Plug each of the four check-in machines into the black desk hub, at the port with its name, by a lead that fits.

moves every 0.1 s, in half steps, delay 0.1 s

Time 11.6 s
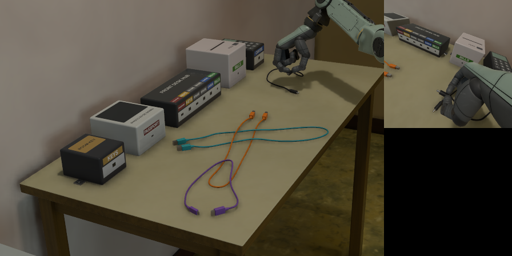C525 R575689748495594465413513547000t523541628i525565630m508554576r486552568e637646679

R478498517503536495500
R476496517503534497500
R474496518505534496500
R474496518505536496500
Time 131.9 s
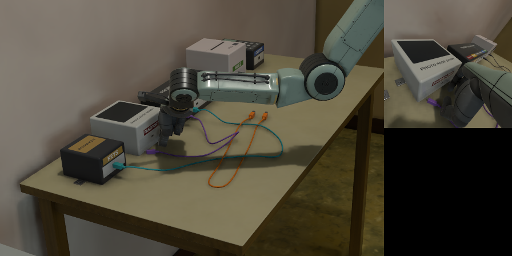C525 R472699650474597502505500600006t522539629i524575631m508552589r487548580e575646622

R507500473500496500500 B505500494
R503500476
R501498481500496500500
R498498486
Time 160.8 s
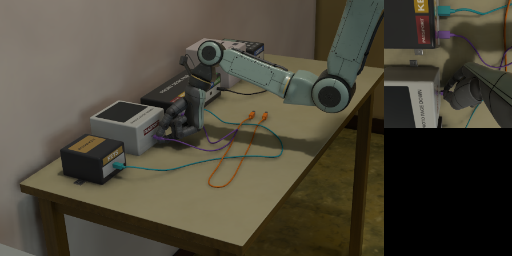C525 R470693653416539463538592510000t525561643i527581651m507549578r487545571e585659632

R491496505488500510500
R489496505486500510500
R490496507490500509500
R489496505503500503500
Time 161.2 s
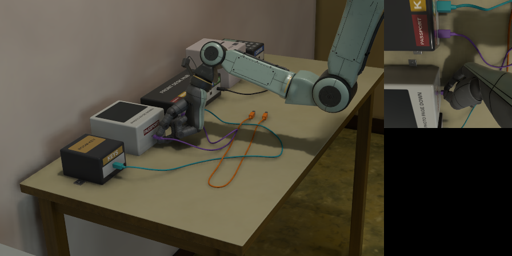C525 R470692654414532460534594503000t525562642i526581651m507549578r487545571e586659633

R488494501512500497500
R487494500506500500500
R488496503497500505500
hold
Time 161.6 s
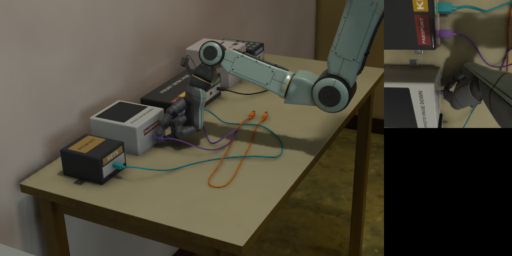C525 R470692654414534461535594505000t525562642i526582651m507549578r487545571e586659633

hold
hold
hold
R496496499
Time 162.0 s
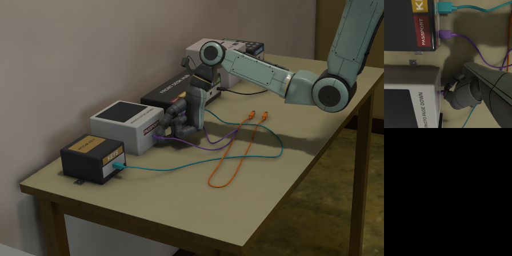C525 R470692654414533460534594504000t525562642i526582651m507549578r487545571e586659633

R499496498502500501500
R499498498
hold
hold
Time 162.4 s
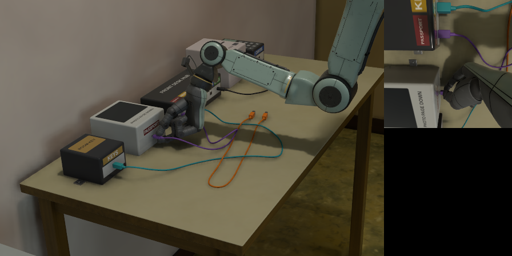C525 R471692653414534461534594505000t526562643i527581651m507549578r487545571e587659633

Rt502489505i500502500
Rt505480507i500503500
Rt507472508i500505500
Rt503487503
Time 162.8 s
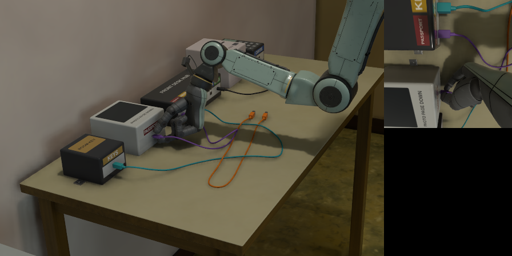C525 R470692653414533461534594505000t529548648i527583651m507549578r487545571e587659633

Rt500502499i500500501
Rt498510497i500497500
Rt497517494
Rt497511496i500499499
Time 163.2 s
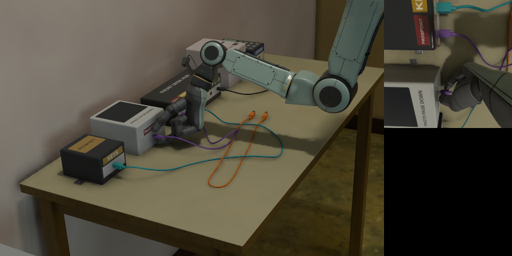C525 R470692653414533461534594506000t527553646i527583651m507549578r487545571e587659633

Rt499500500
Rt500493503
hold
Rt500496502
